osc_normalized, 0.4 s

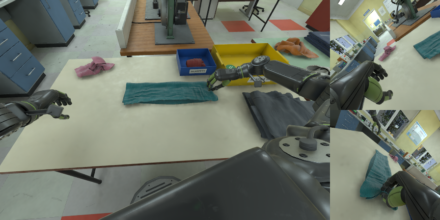R 451 -443 28, 17 29 -94, 47 82 34, 1, tips 16 42 122, 21 58 125, 4 58 124, -12 54 122, -28 55 110. L 493 209 124, 25 -5 -97, -95 17 -26, 40, tips 15 -19 124, 21 -74 126, 4 -74 125, -13 -75 122, -27 -76 109. Base. Head -22 54. Camera 89 -29 516, 54 -22 -81, -37 -93 0

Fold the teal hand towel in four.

[0.016, 0.057, 0.158, -0.026, 0.013, 0.001, 1.00, -0.001, 0.009, -0.004, -0.001, -0.009, -0.004, 0.000, 0.000, 0.000, 0.000, -0.008, 0.001, 0.000, -0.006, 0.000, 0.000, 0.000, 0.000, 0.000, 0.000, 0.000, 0.15, 0.000, 0.000, 0.000, 0.000, 0.000, 0.000, 0.000, 0.000, 0.000, 0.000, 0.000, 0.000, 0.000, 0.000, 0.000, 0.000, 0.000, 0.000, 0.000, 0.000]
